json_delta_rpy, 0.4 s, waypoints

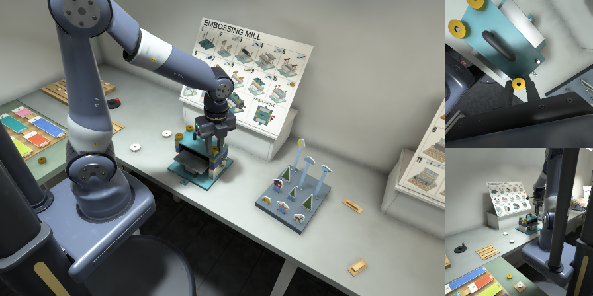R 339 -193 128, 0 0 -100, 87 -49 0, 27. Base. Camera -202 -535 702, 65 38 -66, 54 -84 5

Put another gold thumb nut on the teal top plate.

{"arm": {"position": {"x": -0.2, "y": 0.2, "z": -11.0}, "grip": 0.14}, "base": {"forward": 0.0, "left": 0.2, "turn_left": 0.0}}
